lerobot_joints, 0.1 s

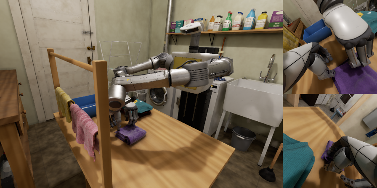R joints 61 43 -60 107 82 -57 -22, 615 -17 839, 10 4 -99, 0 100 4, 36, tips 14 24 134, 25 77 135, 6 77 136, -11 77 131. L joints 89 25 -88 57 131 -61 -51, 706 -18 840, -15 7 -99, 2 100 7, 35, tips 14 -25 134, 25 -76 135, 7 -76 135, -12 -76 131. Torso joints 636. Base. Camera 1026 521 1252, -63 -69 -34, -75 66 4
{"right_j1.pos": 61.3, "right_j2.pos": 42.5, "right_j3.pos": -59.7, "right_j4.pos": 106.7, "right_j5.pos": 82.4, "right_j6.pos": -57.3, "right_j7.pos": -22.2, "right_grip.pos": 35, "right_thumb_x.pos": 14.2, "right_thumb_y.pos": 24.4, "right_thumb_z.pos": 134.3, "right_index_x.pos": 24.9, "right_index_y.pos": 76.9, "right_index_z.pos": 135.2, "right_middle_x.pos": 6.4, "right_middle_y.pos": 76.9, "right_middle_z.pos": 135.5, "right_ring_x.pos": -11.2, "right_ring_y.pos": 77.3, "right_ring_z.pos": 131.3, "left_j1.pos": 89.1, "left_j2.pos": 25.0, "left_j3.pos": -88.0, "left_j4.pos": 57.1, "left_j5.pos": 131.4, "left_j6.pos": -61.3, "left_j7.pos": -51.4, "left_grip.pos": 33, "left_thumb_x.pos": 14.4, "left_thumb_y.pos": -25.0, "left_thumb_z.pos": 133.6, "left_index_x.pos": 24.9, "left_index_y.pos": -75.6, "left_index_z.pos": 135.2, "left_middle_x.pos": 6.6, "left_middle_y.pos": -76.0, "left_middle_z.pos": 135.0, "left_ring_x.pos": -11.6, "left_ring_y.pos": -76.2, "left_ring_z.pos": 131.4, "t1.pos": 636.4, "forward.pos": 0.0, "left.pos": 0.0, "turn_left.pos": 0.0}

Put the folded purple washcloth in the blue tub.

{"right_j1.pos": 62.2, "right_j2.pos": 43.0, "right_j3.pos": -60.0, "right_j4.pos": 106.7, "right_j5.pos": 82.5, "right_j6.pos": -58.7, "right_j7.pos": -22.0, "right_grip.pos": 35, "right_thumb_x.pos": 14.5, "right_thumb_y.pos": 23.8, "right_thumb_z.pos": 134.3, "right_index_x.pos": 24.9, "right_index_y.pos": 76.9, "right_index_z.pos": 135.2, "right_middle_x.pos": 6.4, "right_middle_y.pos": 76.5, "right_middle_z.pos": 134.8, "right_ring_x.pos": -11.2, "right_ring_y.pos": 77.0, "right_ring_z.pos": 131.4, "left_j1.pos": 87.8, "left_j2.pos": 25.8, "left_j3.pos": -85.9, "left_j4.pos": 57.7, "left_j5.pos": 132.4, "left_j6.pos": -59.5, "left_j7.pos": -52.5, "left_grip.pos": 34, "left_thumb_x.pos": 14.2, "left_thumb_y.pos": -24.5, "left_thumb_z.pos": 133.9, "left_index_x.pos": 25.0, "left_index_y.pos": -76.2, "left_index_z.pos": 135.1, "left_middle_x.pos": 6.3, "left_middle_y.pos": -76.0, "left_middle_z.pos": 135.0, "left_ring_x.pos": -11.6, "left_ring_y.pos": -76.4, "left_ring_z.pos": 131.5, "t1.pos": 636.6, "forward.pos": 0.1, "left.pos": 0.0, "turn_left.pos": 0.0}
